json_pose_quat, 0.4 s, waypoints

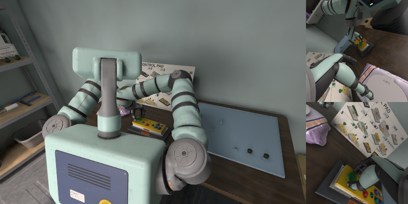R 489 106 820, -3 1 -100, 94 -34 -3, 30, tips 13 16 105, 18 59 106, 3 59 106. L 583 307 878, 0 0 -100, 13 99 0, 81, tips 13 10 103, 18 -89 104, 3 -90 105. Base. Camera -127 -263 1342, 78 34 -52, 35 -93 -9
{"right": {"position": [0.489, 0.106, 0.820], "rotation": [0.013, -0.818, -0.575, 0.011], "gripper": 0.030, "thumb": [0.013, 0.016, 0.105], "index": [0.018, 0.059, 0.106], "middle": [0.003, 0.059, 0.106]}, "left": {"position": [0.583, 0.307, 0.878], "rotation": [0.001, 0.068, 0.998, -0.001], "gripper": 0.081, "thumb": [0.013, 0.010, 0.103], "index": [0.018, -0.089, 0.104], "middle": [0.003, -0.090, 0.105]}, "base": [0.000, 0.000, 0.000]}

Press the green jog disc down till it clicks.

{"right": {"position": [0.489, 0.106, 0.828], "gripper": 0.037, "thumb": [0.012, 0.014, 0.105], "index": [0.018, 0.064, 0.106], "middle": [0.003, 0.064, 0.106]}, "left": {"position": [0.583, 0.308, 0.878]}}
